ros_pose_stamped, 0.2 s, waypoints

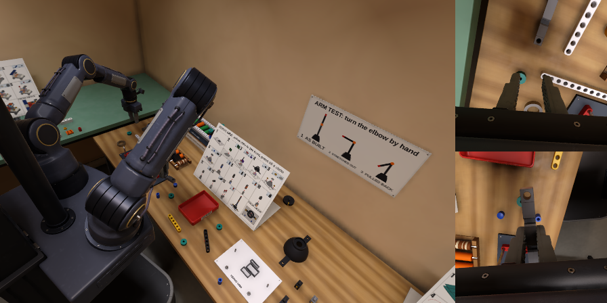R 352 -42 170, 0 0 -100, -100 0 0, 14. L 590 442 97, 0 0 -100, 3 -100 0, 30. Base. Camera -122 -605 930, 66 38 -65, 57 -82 10
right_pose: {position: {x: 0.3519, y: -0.0424, z: 0.1705}, orientation: {x: 0.708, y: -0.706, z: -0.002, w: 0.002}}
right_gripper: {position: 0.0140}
left_pose: {position: {x: 0.5904, y: 0.4420, z: 0.0967}, orientation: {x: -1.000, y: -0.016, z: 0.000, w: 0.001}}
left_gripper: {position: 0.0301}
base: {forward: 0.0000, left: 0.0000, turn_left: 0.000}

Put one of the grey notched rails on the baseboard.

right_pose: {position: {x: 0.3520, y: -0.0414, z: 0.1706}, orientation: {x: 0.705, y: -0.709, z: 0.001, w: 0.001}}
right_gripper: {position: 0.0000}
left_pose: {position: {x: 0.5903, y: 0.4429, z: 0.0961}, orientation: {x: -1.000, y: -0.012, z: -0.001, w: 0.003}}
base: {forward: -0.0050, left: 0.1295, turn_left: -0.253}
